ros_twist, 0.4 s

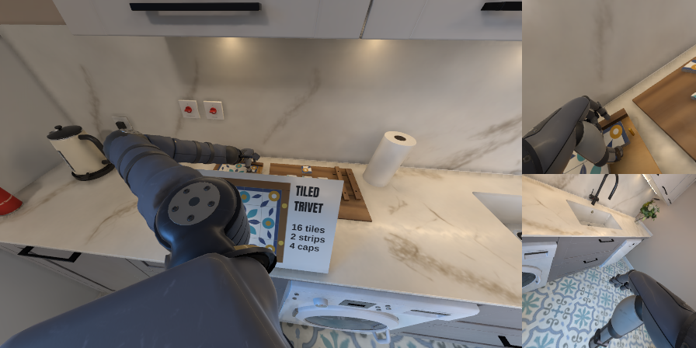R 424 -439 278, 0 0 -100, 100 0 0, 96, tips 15 -12 123, 21 106 124, 4 106 125, -13 107 122, -28 104 102. L 315 696 41, 27 7 -96, -59 -77 -22, 36, tips 15 -12 124, 15 -81 126, 7 -44 70, -10 -41 63, -22 -40 57. Base. Head 66 43. Camera 83 75 601, 30 67 -68, 91 -41 0

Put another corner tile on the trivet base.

right_twist: {linear: {x: 0.000, y: 0.000, z: 0.000}, angular: {x: 0.00, y: 0.00, z: 0.00}}
right_gripper: {position: 0.096}
right_thumb: {thumb_x: 0.000, thumb_y: 0.000, thumb_z: 0.000}
right_index: {index_x: 0.000, index_y: 0.000, index_z: 0.000}
right_middle: {middle_x: 0.000, middle_y: 0.000, middle_z: 0.000}
right_ring: {ring_x: 0.000, ring_y: 0.000, ring_z: 0.000}
right_little: {little_x: 0.000, little_y: 0.000, little_z: 0.000}
left_twist: {linear: {x: 0.009, y: 0.011, z: 0.001}, angular: {x: 0.00, y: 0.00, z: 0.00}}
left_gripper: {position: 0.035}
left_thumb: {thumb_x: 0.000, thumb_y: 0.000, thumb_z: 0.000}
left_index: {index_x: 0.000, index_y: 0.000, index_z: 0.000}
left_middle: {middle_x: -0.003, middle_y: 0.002, middle_z: 0.003}
left_ring: {ring_x: 0.000, ring_y: 0.000, ring_z: 0.003}
left_little: {little_x: 0.001, little_y: 0.002, little_z: 0.006}
cmd_vel: {linear: {x: 0.000, y: 0.000}, angular: {z: 0.000}}
head: {pan: 0.00, tilt: 0.00}
